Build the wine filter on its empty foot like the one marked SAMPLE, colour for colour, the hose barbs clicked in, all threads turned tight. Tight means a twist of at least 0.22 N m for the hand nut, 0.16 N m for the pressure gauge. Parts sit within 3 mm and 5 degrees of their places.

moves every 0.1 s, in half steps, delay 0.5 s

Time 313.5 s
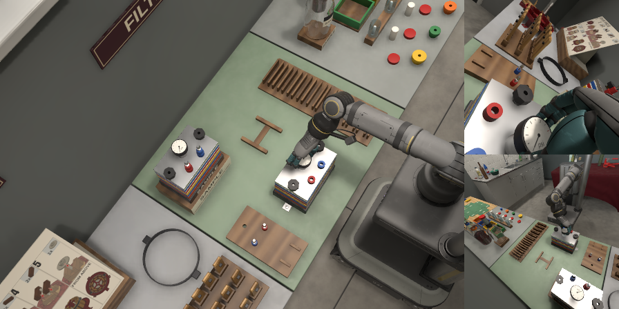C567 R522813376500600500415501447039t513513604i518566606m503565605e605756347

R498500504501626502500e460638410
R498500504501626502500e460610445
R498502504501626502500e462574474
R498502504500626500500e462534500
R499500506500626500500e452514518
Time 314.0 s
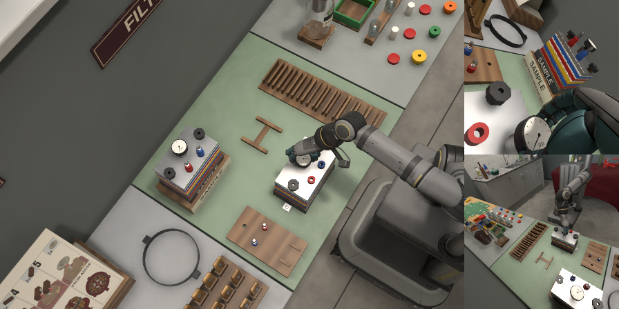C567 R522814376501600500401501513038t513514604i518565605m503565605e608768325

R499500506500626500500e438508532
R500500504501628502500e429502545
R500500504503614501500
R502500503503578501500
R502500503t511531491
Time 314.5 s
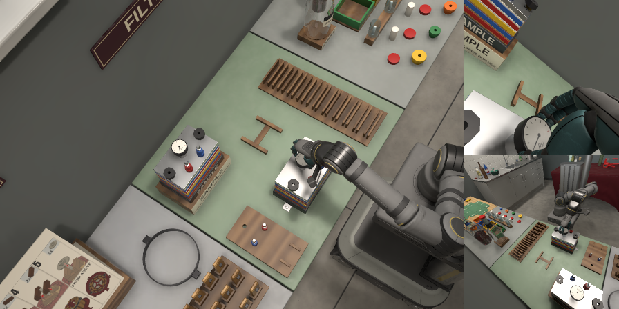C567 R522814376501600499446501584038t513514604i518565605m503564605e601788314

hold
R504498502497506499500t517531491
hold
Rt519531491
Rt516527493i498485496m499490497
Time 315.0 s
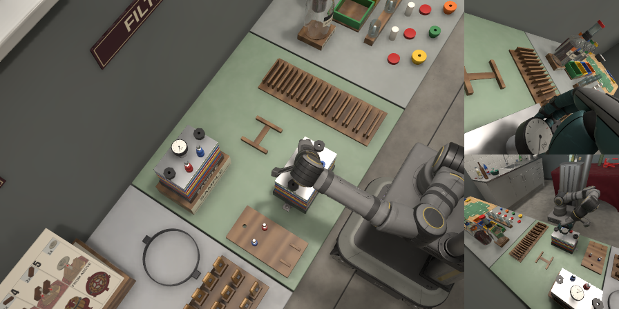C567 R521814376500600501521500598037t504514603i519563605m504565605e588789321

Rt507512499i499493499m500496499
R502496503t498500500i500501500m500501500
Rt498499500
R501494502t499499500i499502500m500502500
R498484501498500501500t500499499i499502500m500503500
R494472502498494501500t500497499i500504500m500505500
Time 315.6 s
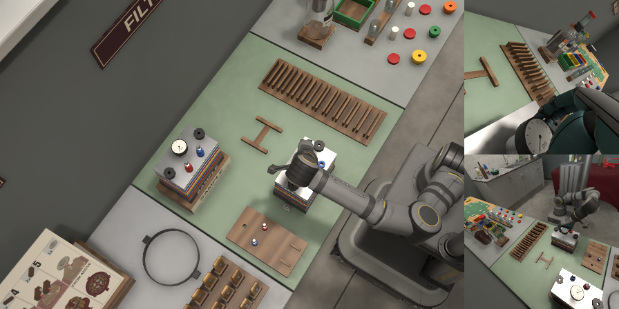C567 R521814376500600501527499596037t506514604i520563605m504565605e587789322

R476464503500474500500t505495500i499506500m500505500
R452464502500448500500t506497501i499504500m500502500
R422478493500414500500t507499501i498502500
R398496481500388500500
R388512462498370501500t503501501
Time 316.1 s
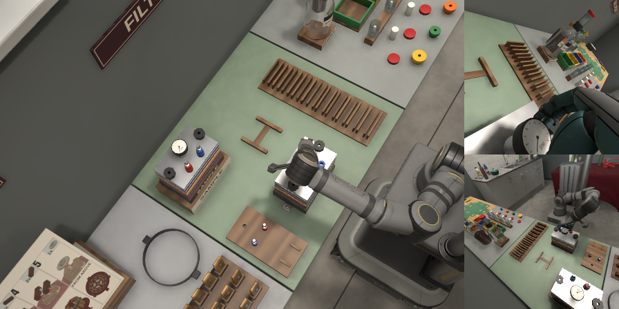C567 R521812376500600500528500596043t504511603i520566606m504568605e587789323

R388524443499360503500
R401534423499356503500t501501500
R419544405499356503500
R441554391499356503500
R462562380499356503500
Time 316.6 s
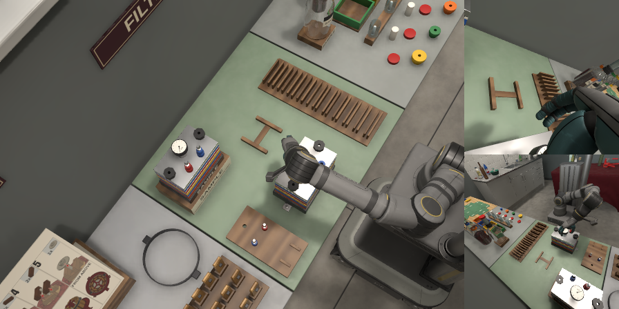C567 R509808374501600500481501598050t511507604i518570606m504571605e587784325

R485570379499360503500
R505576384498368504500
R516578405498392504500
R519578429497420502500e483496525
R514566458498450501500e483510503
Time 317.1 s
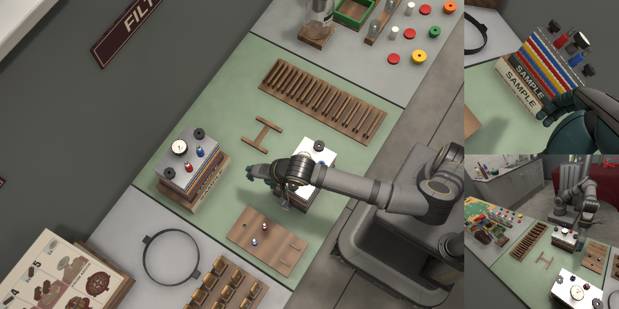C567 R492816358502600500408502539049t512509604i518570606m504570605e592774330

R509550480e486516490
R504530495
hold
hold
hold
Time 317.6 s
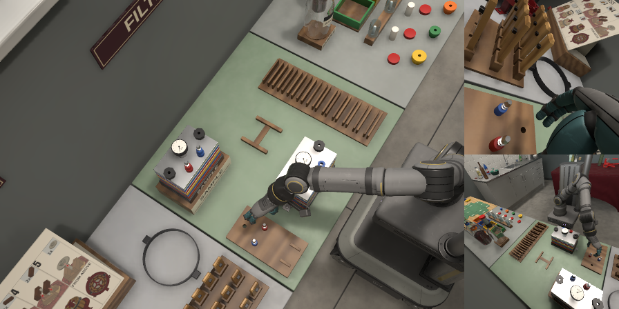C567 R492831338500600500407500463049t512509604i518570606m504570605e592766341

hold
R501516502t501505500i500496500m500495500
R503534501t501510500i500490500m500490500e494512490
R503550501t501503500i500499500m500499500e489522483
R501556502t500508499i500496499m500498499e487524482
R500550500t500502500i500496500m500496500e488522484
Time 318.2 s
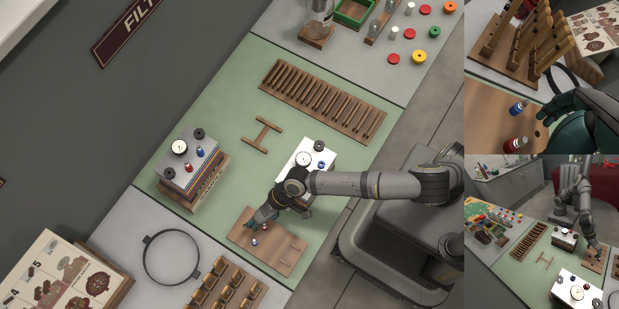C567 R493836336500600500410500456049t512509604i518570606m504570605e590768339

R499542503498502501500t500503500m500495500e490518488
R501528502t500502500i500496500m500495500
Rt500504500m500499500
Rt500500501m500499500
Rt500502500i500497500m500499500
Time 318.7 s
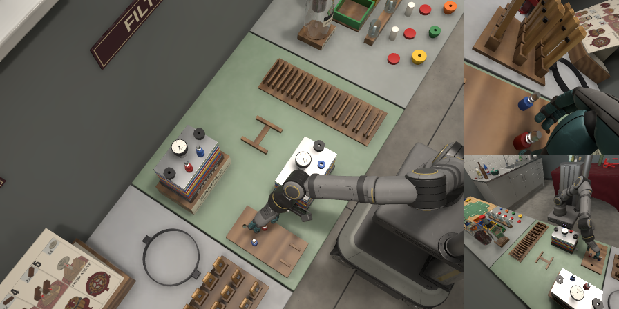C567 R493844336500600500410501456036t513516604i518564605m504565605e588770337

Rt500499500i500500501
Ri500501500
Ri500501500
hold
hold
hold
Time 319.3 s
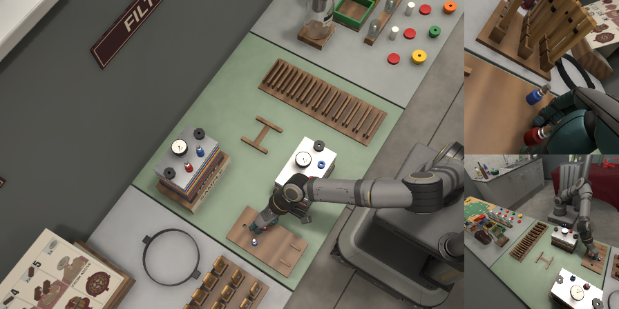C567 R493849336500600500410500457027t513519605i518558605m504560605e587773336

R500498500t500505501i500497501m499496501
hold
Rt500505501
Rt500507500i500495500m500495500
Rt501508499i500494499m500495499
Rt501508499i500494499m500495499
Rt501507499m500496499
Rt500510498i500495499m501494499
Rt500511497i500493498m501494498
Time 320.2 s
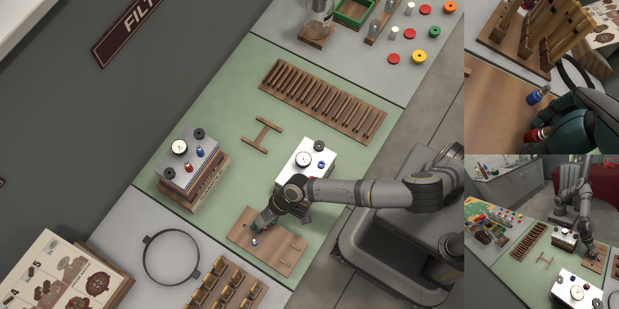C567 R493849336500600500410500457020t513523605i518557606m503556606e587773336

Rt499512497m501493497
Ri499493498m501493497
Rt498512497
Rt498511497i498493498
hold
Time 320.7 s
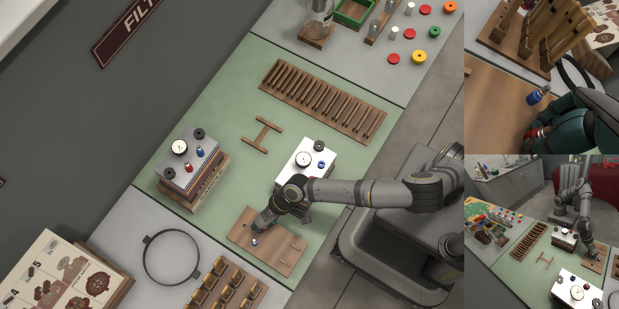C567 R493849336500600500410500457011t514529605i518552606m503552606e587773336

R499492503
R502482503
R507460507
R519430514
R535396530
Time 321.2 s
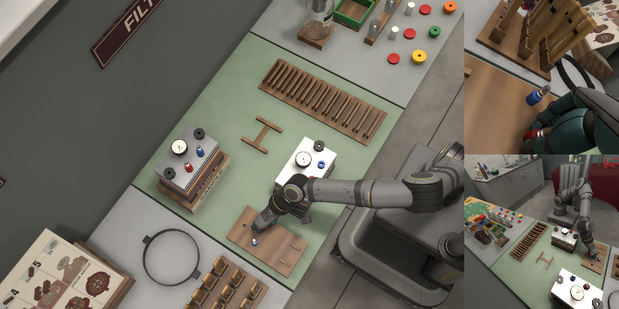C567 R493849336500600500410500457010t513528606i517551606m504551606e587773336

R556368543
R575352559
R590352571
R600372579
R604406583502502499500
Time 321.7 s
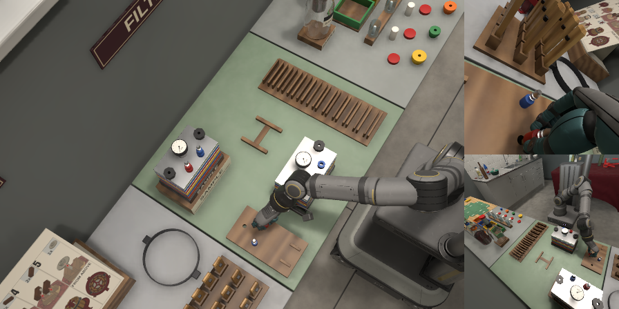C567 R495842337500600500410500457011t512528606i517551606m504551606e589771336

R604440583501502497500e598460554
R596476577e577482517
R586502569
R563514548
R540518529
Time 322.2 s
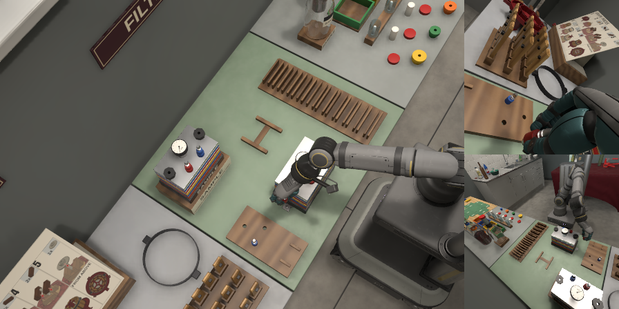C567 R510814349499600500410499457011t512528606i517551606m504551606e606756345

R519514514
hold
hold
hold
R498506501
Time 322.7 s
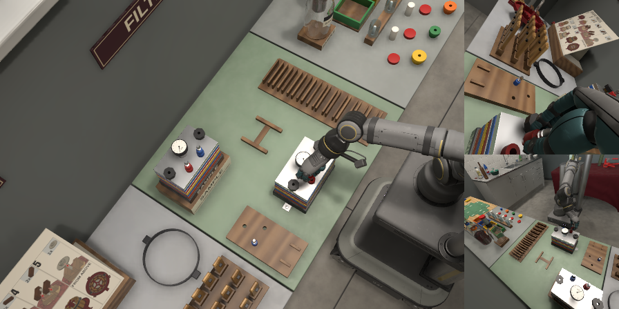C567 R527811362500600500409500458011t512528606i517551606m504551606e621752350

R498514501
R500518500
R500518500
R500516500
R498514501
R499508503
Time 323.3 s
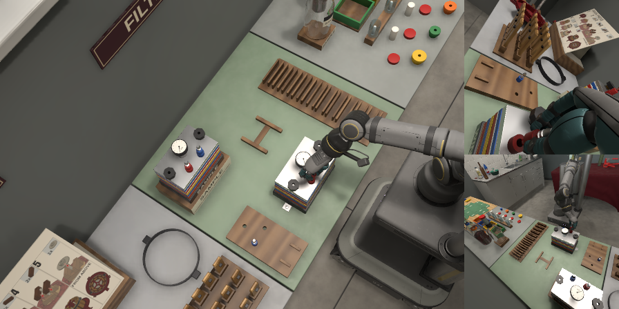C567 R528813363500600500409500458011t512528606i517551606m504551606e622752349

hold
hold
hold
R501504502t499502499i500497499m500497499
R501506502t501500500i500499500m500499500
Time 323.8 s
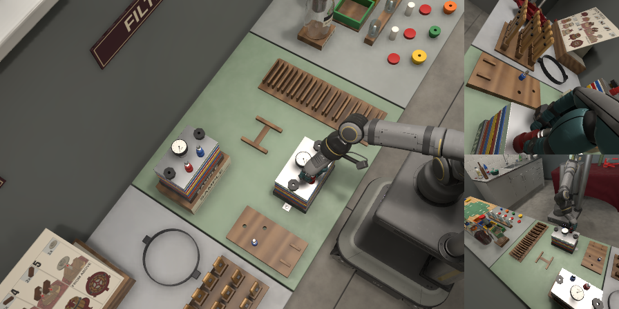C567 R528816363500600500409500458011t512528606i517551606m504551606e622751351

R501506502t500499500i500501500m500501500
Rt500499500i500502500m500502500
R499496503t500498500i500503500m500502500
R498488504t500497500i500503500m500503500
R498482504t500494499i500506499m500506499
R498482504t501497499i500504500m500504499
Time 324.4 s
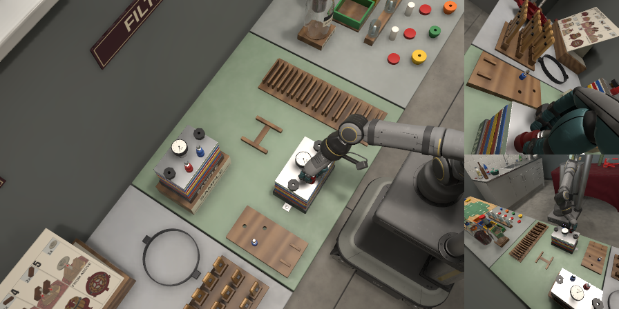C567 R528817363500600500409500458012t512526606i517551606m504551606e622751351

Ri500501500m500501499
Rt501501499m500498500
hold
hold
Rt500509500i501495500m499495501
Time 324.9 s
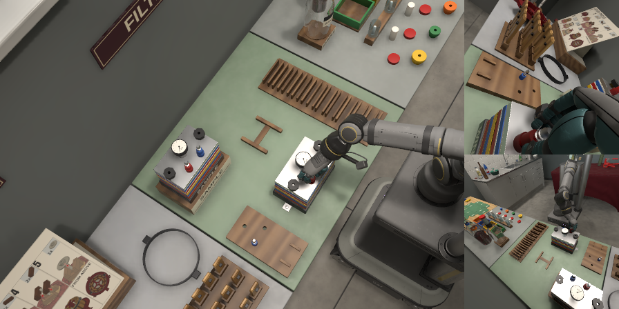C567 R528816363500600500409500458020t512523606i517555606m504556606e622751351

Rm499494501
Rt501509500i501495500m500494500
R501498502t501507500i500495500m500494499
Ri500495500
Rt501507498i499494499m500494498
Rt500508497i499492498m500494498
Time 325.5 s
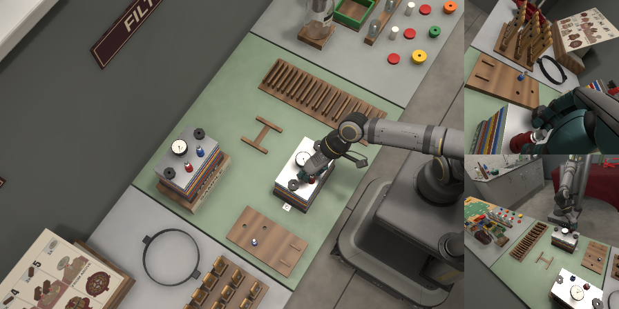C567 R528814363500600500409500458019t513524605i517556606m504556606e622751351

Ri499492497
Rt499509497
Rt499511496
Rt499513495i500494498
hold
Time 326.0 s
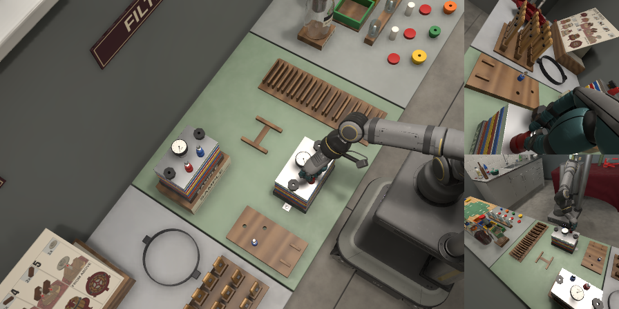C567 R528814363500600500409500458006t514531605i518550606m503550607e622751351

hold
R499506503
R499512503
R499518503
R501522502t499503499
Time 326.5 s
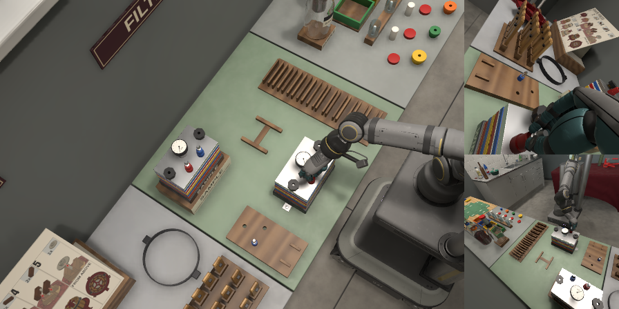C567 R528814363500600500409500458004t512531605i518548606m502550607e622751351

R501526502t500505499
R501528502t500508499m501496499
Rt501512497
Ri499496499
R499514503t500509498
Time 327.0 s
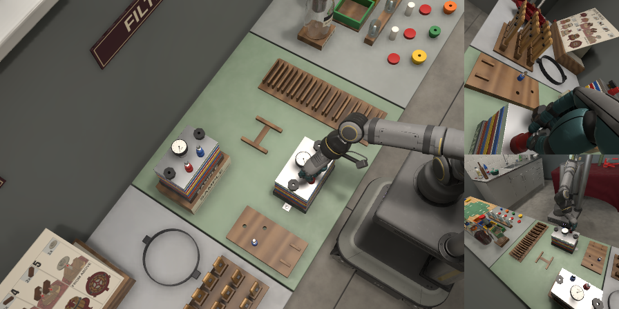C567 R528815363500600500409500458003t512533604i518548606m502550607e622751351

R499504503e498504489
R499494503e500504486
R499488503e501502487
hold
R499490503
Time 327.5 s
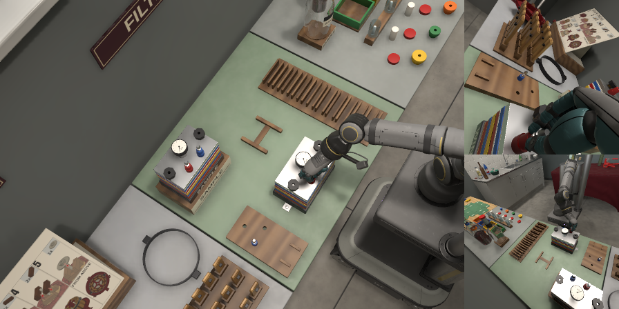C567 R528816363499600500409499458004t512531605i518547605m503549606e622751352

hold
Ri499496499
hold
hold
R499500503t500504499i500498499m500499500
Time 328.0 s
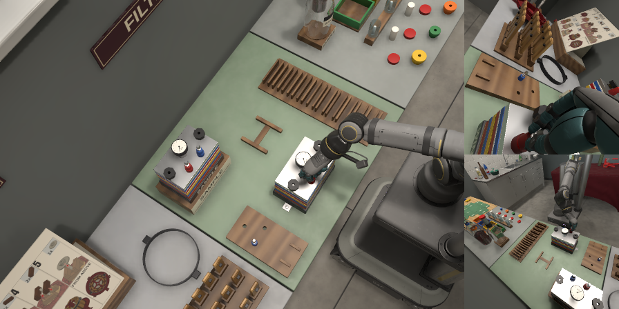C567 R528815363500600500409500458005t512531606i518547606m503550607e622751350

R498502504t501500500i501500500m500501500
Rt500499500i500501500
R499500503t500499500i500502500m500502500
R499486503t499498500i500503500m500503500
R497470499t500497500i500503500m500503500
R483456487t500492499i500508499m500507499
R464452469t501489499i500512499m500510499
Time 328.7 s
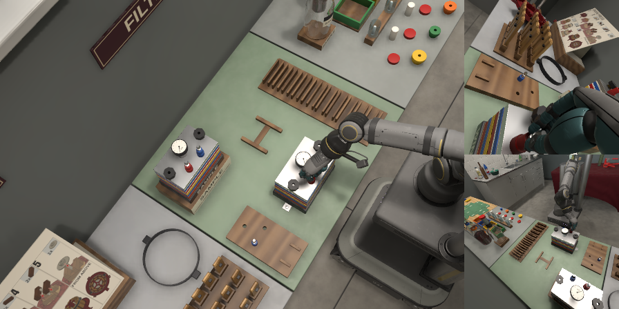C567 R528814363500600500409500458005t512530606i518547606m503549607e622751350

R434468445t501492499i500509500m500507499e464500514
R410486422e436514488
R390516404e408534456
R379544394e392554434
R378574393498498501500i500499500e387570430
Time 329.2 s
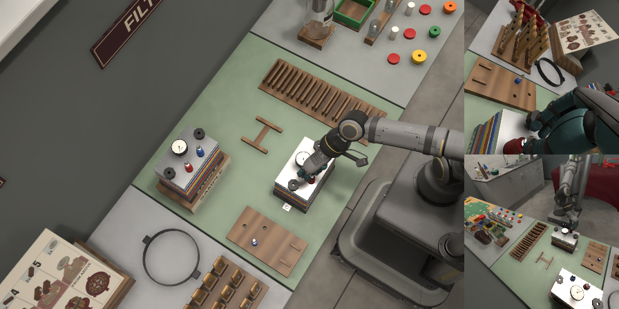C567 R527810362500600500409500458016t512525606i518553605m503555606e622751349

R381596398
R395606408
R407608419t500501500
R427596437
R447582453
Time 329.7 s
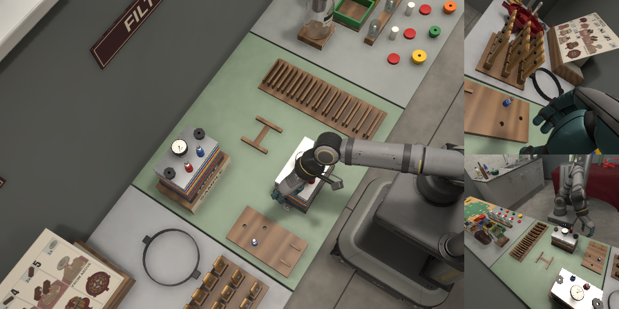C567 R508810345500600501409501458029t513519605i518560606m503560606e609755345

R466562472
R480542484
R491524494
hold
hold
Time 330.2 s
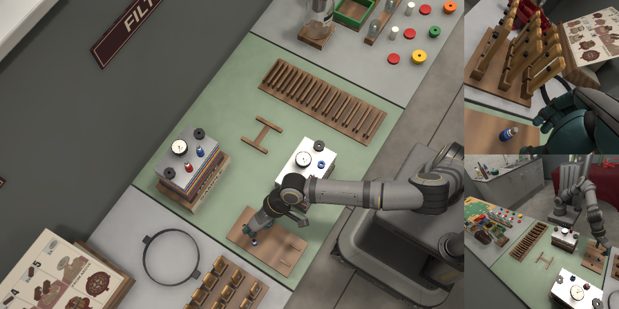C567 R489829328501600500410501457028t513519605i518559606m503560606e589771335

hold
hold
R499516503
R499534503
R499550503
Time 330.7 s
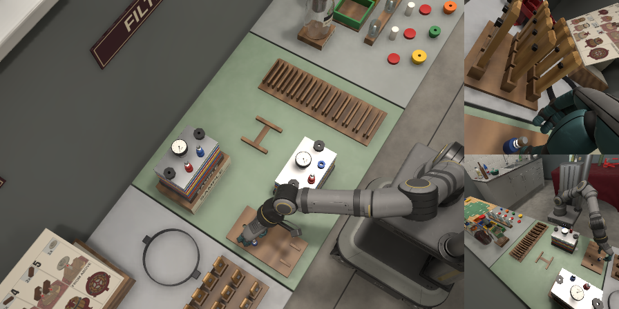C567 R485836325500600500410500457028t513519605i518559606m503560606e585777333

R501554502500498500500
R501552502
R501542502
R501528502
hold
hold
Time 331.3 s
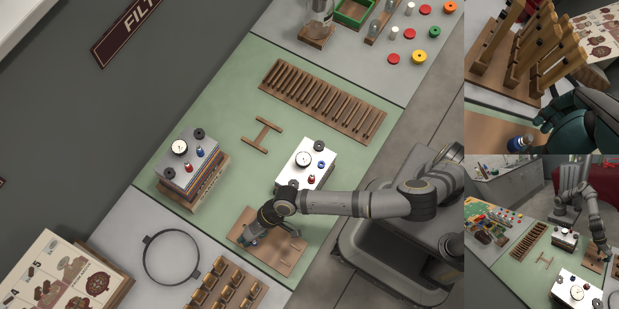C567 R485841325500600500410500457028t513519605i518559606m503560606e584778333

hold
hold
Rt500506500i500497500m500497501
hold
Rt500506500i500497500m500496500
